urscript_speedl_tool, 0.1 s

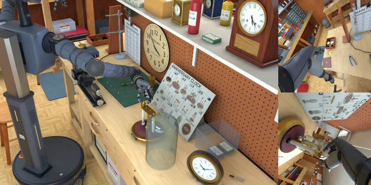R 31 926 1354, -22 29 -93, 97 0 -23, 19, tips 15 23 124, 16 70 125, 6 44 74, -10 40 66, -21 39 59. L -582 655 2196, 0 100 0, -48 0 -88, 96, tips 15 12 123, 21 -106 124, 4 -106 125, -13 -107 122, -28 -104 102. Base. Camera 1111, 0 54 84, 100 0 0

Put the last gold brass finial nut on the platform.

speedl(in_tool([-0.011, -0.018, -0.061, -0.08, 0.10, -0.04]), a=5) # right
rq_move(195) # right
set_thumb([0.000, 0.000, 0.000]) # right
set_index([0.000, 0.000, 0.000]) # right
set_middle([0.000, 0.000, 0.000]) # right
set_ring([0.000, 0.000, 0.000]) # right
set_little([0.000, 0.000, 0.000]) # right
speedl(in_tool([0.000, 0.000, 0.000, 0.00, 0.00, 0.00]), a=5) # left
rq_move(0) # left
set_thumb([0.000, 0.000, 0.000]) # left
set_index([0.000, 0.000, 0.000]) # left
set_middle([0.000, 0.000, 0.000]) # left
set_ring([0.000, 0.000, 0.000]) # left
set_little([0.000, 0.000, 0.000]) # left
set_base([0.000, 0.000, 0.00])
